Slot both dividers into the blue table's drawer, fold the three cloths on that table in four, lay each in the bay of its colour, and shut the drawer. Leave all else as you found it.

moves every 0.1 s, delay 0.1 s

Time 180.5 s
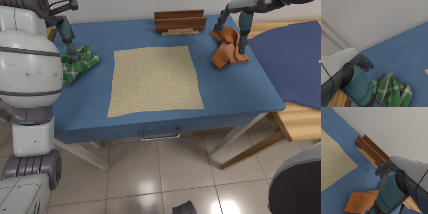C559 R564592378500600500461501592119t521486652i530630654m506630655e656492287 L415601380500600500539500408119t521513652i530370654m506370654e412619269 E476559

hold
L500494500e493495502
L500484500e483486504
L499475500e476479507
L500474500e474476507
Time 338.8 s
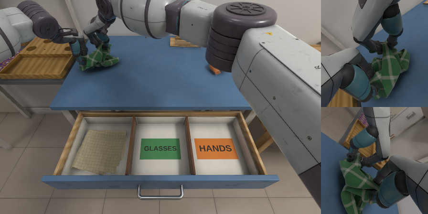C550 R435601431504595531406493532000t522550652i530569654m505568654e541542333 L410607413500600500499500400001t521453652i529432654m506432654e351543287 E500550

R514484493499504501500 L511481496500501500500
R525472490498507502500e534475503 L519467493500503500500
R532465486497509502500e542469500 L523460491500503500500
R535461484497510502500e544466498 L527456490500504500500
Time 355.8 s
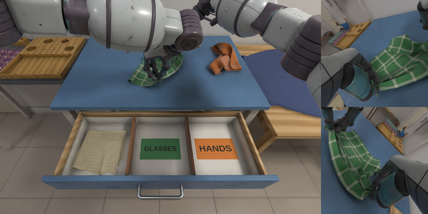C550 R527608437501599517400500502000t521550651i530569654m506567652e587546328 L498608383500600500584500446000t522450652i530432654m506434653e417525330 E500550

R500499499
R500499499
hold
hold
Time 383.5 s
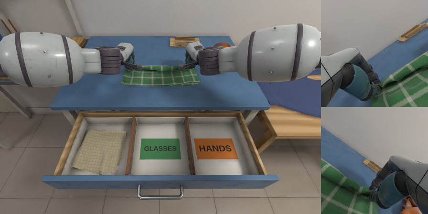C550 R539616413501591542496458591000t522548652i530566655m506564653e627533307 L465615414500591542494542409000t523455654i531435655m506436654e369542307 E500550

Rt500482501i500519500m500519501 Lt499516500i499480500m500481500
Rt500484501i500516500m500514500 Lt499516501i500482500m500484501
Rm500506500 Li500492499m500491500
Lt500506500m500497500
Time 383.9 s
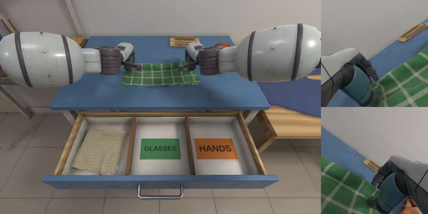C550 R539616413501591542496458591031t522532653i530584655m506584654e627533307 L465614414500591542494542409029t522466653i530416655m506417654e369542307 E500550

R499500500t500499500 Lt500506500
hold
Lt500506501
hold
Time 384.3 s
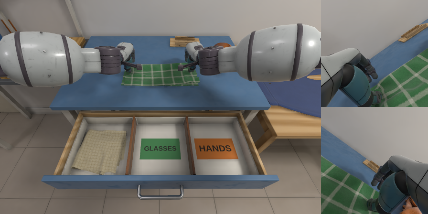C550 R538616413501591542496458591036t522530653i530586654m506586654e627533307 L465614414500591542494542409036t521470653i530414654m506414654e369542307 E500550

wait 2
R500487500 L500489500
R501473499e505483495 L499475500500501500500
R504463497497497499500e507472492 L497464497497504501500t500501500
R507465493493493498500e510466487 L494465493493508502500t500498500e491466491
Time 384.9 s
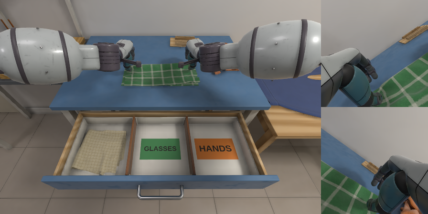C550 R539611412501591542496458591036t522529653i530586654m506586654e628530305 L464610414501591542494542409040t521473653i530414654m506414654e368539306 E500550

R510471491489489497500e511464485 L491472491490511503500t500497500e494476493
R512479490487487497500e508462485 L489480490488513503500e490467487
R512489489486487497500e504479491 L488491489486514502500e493466489
R512489490486486497500e503471489 L488488491487514502500t500499500
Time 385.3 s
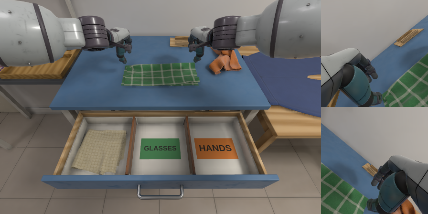C550 R542599409499595530482470594036t522529653i530586654m506586654e632516301 L461599410501595530479530407037t521471653i530414654m506414654e364528302 E500550

R513494488486486497500e502477491 L489493489486514503500
R512491490487486497500e503485492 L489493489486514503500
R511492489486486497500e504497495 L489492490487514503500
R510492490487487498500e502497497 L490494491487513502500
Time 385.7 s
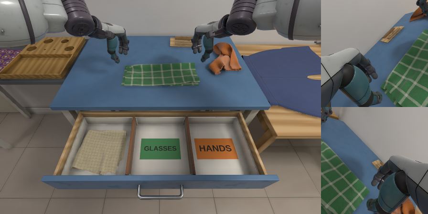C550 R546596403499599513463488592037t522529653i530586654m506586654e634508296 L457595405501599512460512409036t522470653i530414654m506414654e363516299 E500550

R506495494491492499500e500497499 L493496494491509501500
Re499500501
hold
R500500500
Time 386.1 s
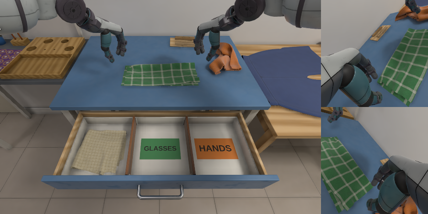C550 R549593400500600501452499588037t522529653i530586654m506586654e634508295 L454594401500600500448500414036t522470653i530414654m506414654e363514298 E500550

R498500499500498500500t500498500i500502500m500503500 L502500501500501500500t500502500i500498500m500498500
R489503497500492500500t500494500i500506500m500506500 L511502503500506500500t500506500i500494500m500494500
R479507496500486500500t500491500i500509500m500509500 L521505506500513500500t500509500i500491500m500491500e514505515
R472509496499482500500t500489500i500510500m500510500 L528508509500516500500t500510500i500490500m500490500
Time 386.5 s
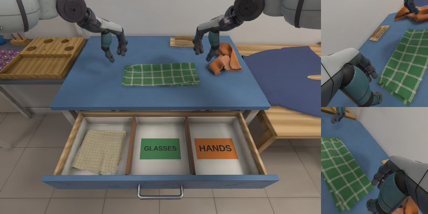C550 R547594400500600501448499585041t522527653i530589654m506589654e634509296 L455594402500600500446500416041t521473653i530411654m506411654e364515299 E500550

R471510495499481500500e489513514 L529509510500517500500t500508500m500493500
R472509495500480500500e489515514 L528508509500517500500
R471508494500480500500e489517514 L528507508500518500500t500502500
R471508493500481501500e488517514 L528506508500517500500
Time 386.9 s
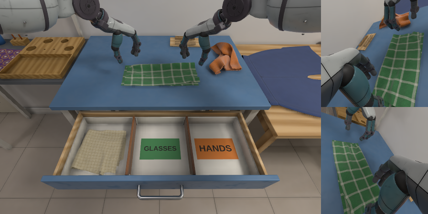C550 R536597398500600500427500569061t521517653i530598654m506599654e630514301 L467597405500600500427500431061t521483653i530402654m506401654e372519307 E500550

R472508494499481501500 L529507509500517499500
R472510494499481500500 L528509508500517500500
R471507495500481500500 L528507510500517500500
R471508494500481500500 L528507509500517500500e530516520
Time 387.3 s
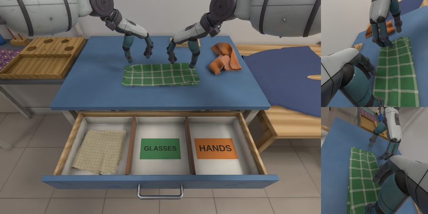C550 R524600395500600500411500547062t521517653i530599654m506599654e624521308 L478600408499600500413499451062t521484653i530401654m506401654e381527315 E500550

R472508494500481500500 L528508508500517500500e532517520
R471508494499481500500 L529507509500517500500e534515518
R471509494499481500500 L529508509500517500500e537515518
R472513495500481500500 L528512509500517500500
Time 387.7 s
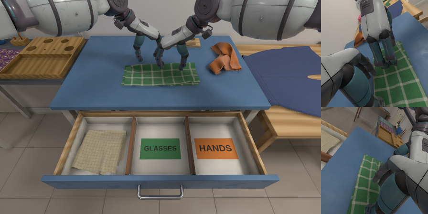C550 R513604393500600500402500521062t521517653i530599654m506599654e616529314 L490603412499600500403499474062t521484653i530401654m506401654e394534323 E500550

R474520495500483500500 L526519507500516500500
R482527497500489500500e482519510 L517526505500510500500
R492530499500495500500e489516506 L508529503500504500500
R499526500e496513502 L501526500
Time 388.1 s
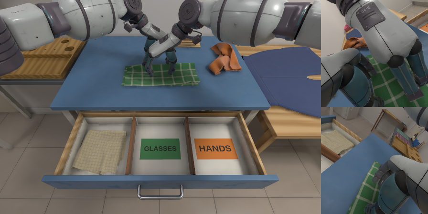C550 R502611391500600500400500498062t521517653i530599654m506599654e606536320 L500610415500600500400500495062t521484653i530401654m506401654e408542328 E500550

R499517499e498509501 L500516500
R500508499500500500500 L499508499
R501505499
hold
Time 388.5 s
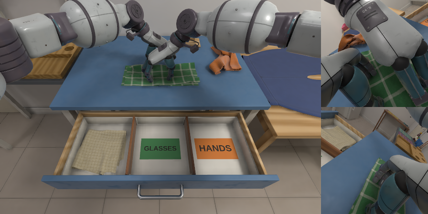C550 R502618392500600501400500497062t521517653i529598654m506599654e605540321 L501617415500600500400500496062t521484653i530401654m506401654e410546329 E500550

Ri501501500 L499504501i500499501
Rt500503500i500499500m500499500 Lt500497500i500501501m500501501
Rt500507500i500495500m500495500 L499505501t500494500i500505500m500505500
R501506501500500500500t500510500i500492500m500492500 L500506501500500501500t500491500i500508500m500508500
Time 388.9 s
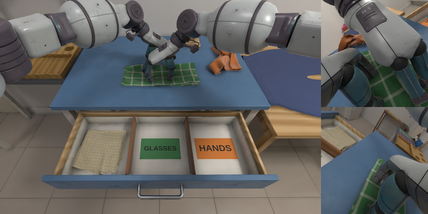C550 R502618392499600500400499496061t521517653i530598654m506598654e605540321 L501617415500600500400500496061t521482653i530402655m506401655e409546329 E500550

Rt500512500i500489500m500490500 Lt500489500i500511500m500510500
Rt500511500i500489500m500489500 Lt500489500i500512500m500511500
Rt500510500i500490500m500489500 Lt500489500i500512500m500511500
Rt500510500i500490500m500490500 Lt500489500m500511500
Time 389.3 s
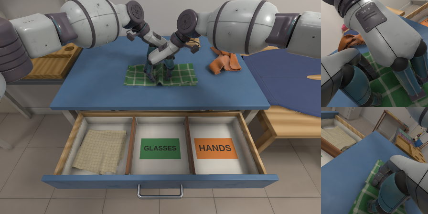C550 R502618392499600501400499496037t521528653i529586654m506586654e605540321 L501617415500600500400500496037t521471654i530414655m506414654e410546329 E500550

Rt501509500i500496500m500496500 Lt501496500i500506500m500505500
Rt501504500i500496500m500497500 Lt501496500i500505500m500503500
R501506500t501504500 Lt501494498i500505499m500502499
Rt501506498i500497499m500498499 Lt502481494i500512496m500507497
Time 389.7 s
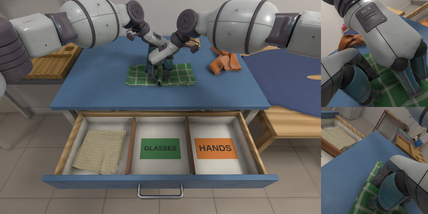C550 R502618392499600501400499496023t521536653i529579654m506579654e605540321 L501617415500600500400500496022t521464654i530422655m506422654e410546329 E500550

Rt502519495i500489497m500493498 Lt503472491i500517494m500510497
Rt504529489i500482494m500490496 Lt502481494i500512496m500507498
Rt503523491i500486495 Lt501491497i500507498m500503500
Rt502512496i500492498m500496499 Lt500495499i499505499m500500501
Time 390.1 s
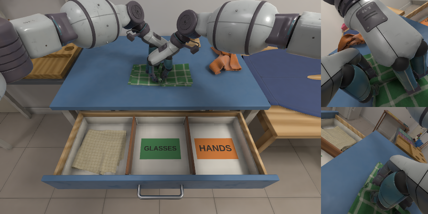C550 R502618392499600501400499496000t522550649i530570652m506571652e605541321 L501617415499600500400499496000t523450650i530430652m506430652e410546329 E500550

Rt501506498i500495499m500499501 L499504501t500499500i500502500m500499501
Rt500502500i500497500m500500501 Lt500501501
Rt500503500i500496500m500499501 Li500502500
Rt501507499i500494499m500498500 Lt500494498i499505499m500502500
Rt501509497i500493498m500497499 L499504501t501490497i499507498m500503499
R501503501t501510497i500493498m500496499 L499503501i500507498m500503499
R501501501i500492498 L499501501t501490497m500503499
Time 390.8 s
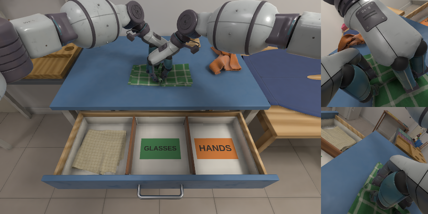C550 R502618392499600501400499496000t522550651i530570653m506570653e605541321 L501617415499600500400499496000t522451651i529431653m506430653e410546329 E500550

Lt501490497i500508498
R501500500t501511496i499491497m501497499 L499499501t501489496
R501492500m501497499 L499491500m500503499
R501483501 L499482500i499508497e498488500
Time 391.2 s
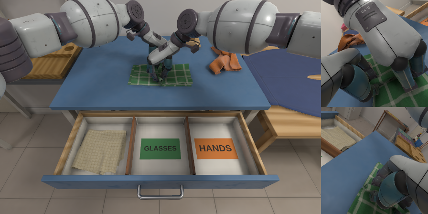C550 R502618392499600500400499496000t522549651i530570654m506568653e605540321 L501617415499600500400499496000t522451651i530431654m506432652e410546329 E500550

R500476501 L500476499e498484501
R500476500m500497499 L500476498t501488496i500509497e498485501
R500485499 L500486498
hold
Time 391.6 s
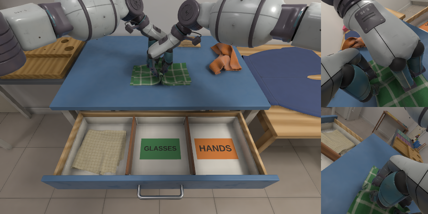C550 R502610392499600501400499496000t522549651i529570654m506567653e606536321 L500609415499600500400499496000t522451651i529431654m506433652e409541329 E500550

Rt501512496 Lm501502500
hold
hold
Rm500497499 Lm500503499
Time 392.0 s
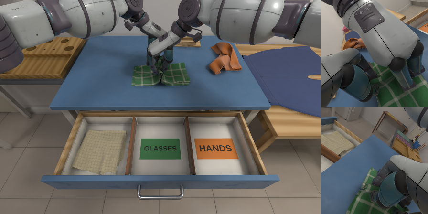C550 R502608392499600500400499496000t522550651i529570654m506567653e606536320 L500607414499600500400499496000t522451651i530431654m506433653e408540328 E500550

L500499500
L501499500t501488496
hold
Ri500490497
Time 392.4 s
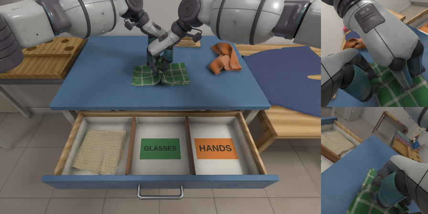C550 R502608392499600500400499496000t522550651i529570654m506567653e606536320 L500607414499600500400499496000t522451651i530431654m506433653e408540329 E500550

Li499510497
hold
Rt501513496 Lt501487496
R500497500m500497499 L500497499m500503499
R500490499 L500491498500501500500
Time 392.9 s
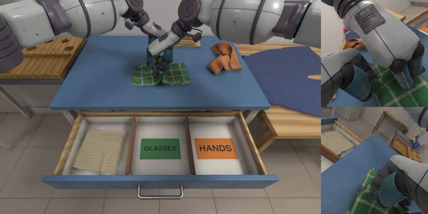C550 R502608392499600500400499496000t522549652i530569654m506567653e606536320 L501607414499600500400499496000t522451652i530431654m506434653e408540328 E500550

R500481497500501500500i500489496m500496498e503486498 L500481497t501486495i500511496
R499471495t501513495e505480496 L500471495500501500500
R500462492500502500500e507477495 L501462493500502500500
R501455489500502499500e509475493 L503454489e494478497
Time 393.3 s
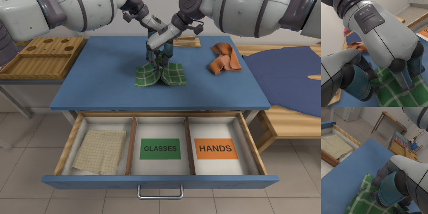C550 R502599390499600501400499497000t522550652i530569654m506566653e607531320 L501598413499600500400499497000t522451652i530432654m506434653e407536328 E500550

R504451484499502499500e512473490 L505451485499502499500e493475496
R506451479499502500500e516473488 L508451480499502499500e492473495
R510459473e522477483 L511459473499502500500e490475493
R515468466500501500500e527479479 L516467466
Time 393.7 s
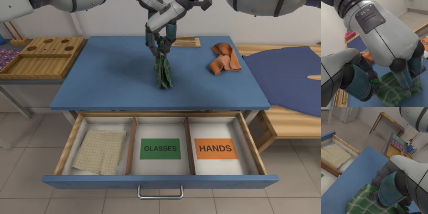C550 R503580383500600500400500501000t522550652i531569654m506566653e612521316 L503579406500600500400500500000t522451652i531432654m506434653e404527326 E500550

R520477460 L520475461500501500500
R523485455 L523484456
R525492453499501500500e537495470 L525492452e489490492
R526497451e537496467 L526497451e491488494
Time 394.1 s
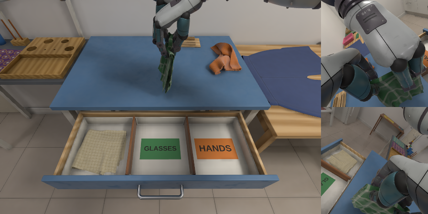C550 R511572367500600501400500501000t522550652i531569654m506566653e625515306 L511570389499600501400499501000t522451652i531432654m506434653e399519324 E500550

R527500450498500500500e536499466 L526499450e494488495
R527501450e535503465 L527501449e496489496
R528501450e534504463 L527501449499501499500e499489497
R527502450e533505461 L527501450m500503499e501488498
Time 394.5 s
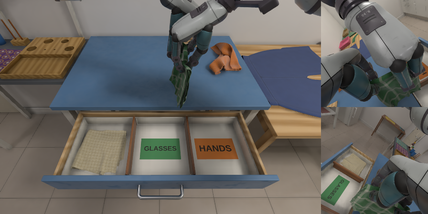C550 R521571346499600500400499502000t522550652i531569654m506566653e640514292 L522570369499600501400499501000t522451652i531432654m506434653e396514321 E500550

R527502451e532507460 L527502450e506486499
R527504451e530509459 L527504450e509486500
R526508453e527512459 L525508452e509488501
R522516458e523514462 L522516457e509493503
